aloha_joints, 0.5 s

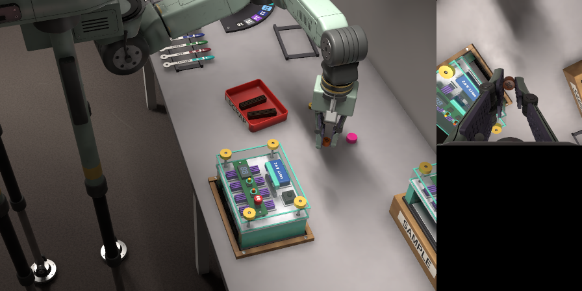R joints -6 107 80 94 72 99 30, 601 -353 168, 1 0 -100, 86 -51 0, 16. Torso joints 619. Base. Camera 110 -1181 1135, 20 66 -73, 96 -28 0
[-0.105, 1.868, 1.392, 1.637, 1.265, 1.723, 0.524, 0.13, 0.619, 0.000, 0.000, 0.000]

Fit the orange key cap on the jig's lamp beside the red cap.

[0.001, 1.910, 1.366, 1.825, 1.188, 1.673, 0.225, 0.08, 0.619, 0.000, 0.000, 0.000]
